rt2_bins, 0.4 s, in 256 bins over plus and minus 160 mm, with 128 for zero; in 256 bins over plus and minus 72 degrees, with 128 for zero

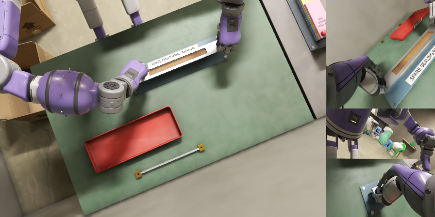R 439 -16 71, 0 0 -100, -61 79 0, 20, tips 15 29 124, 21 63 125, 3 64 125, -13 60 122. L 442 303 72, -1 0 -100, -96 28 1, 20, tips 15 -29 124, 21 -62 125, 4 -65 125, -12 -58 122. Base. Camera 649 -2 933, -8 4 -100, 38 92 1

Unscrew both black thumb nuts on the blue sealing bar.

0 129 126 128 128 128 205 241 127 126 129 128 129 129 128 128 128 128 128 128 129 129 129 128 128 205 242 128 130 129 128 128 128 128 128 128 128 128 128 128 128 128
